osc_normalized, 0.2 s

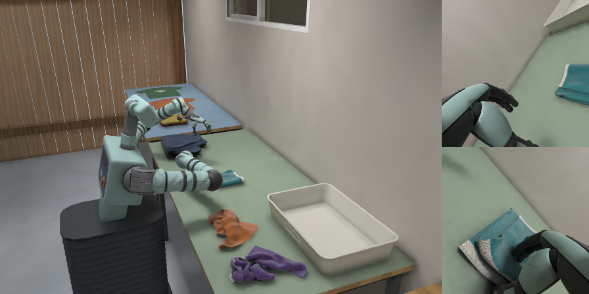R 494 69 18, 15 0 -99, 99 -2 15, 49, tips 13 9 105, 18 71 106, 3 70 105. L 538 265 223, 13 -4 -99, -92 36 -14, 62, tips 13 -2 105, 18 -76 105, 3 -77 105. Base. Camera -77 -1568 939, 34 86 -38, 93 -38 -3

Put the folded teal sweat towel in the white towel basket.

[0.012, 0.000, 0.001, -0.002, 0.008, 0.001, -0.06, 0.000, 0.008, 0.000, 0.000, -0.013, 0.000, -0.001, -0.013, -0.001, 0.000, 0.000, 0.000, 0.000, 0.000, 0.000, -0.54, 0.000, 0.000, 0.000, 0.000, 0.000, 0.000, 0.000, 0.000, 0.000, 0.000, 0.000, 0.000]
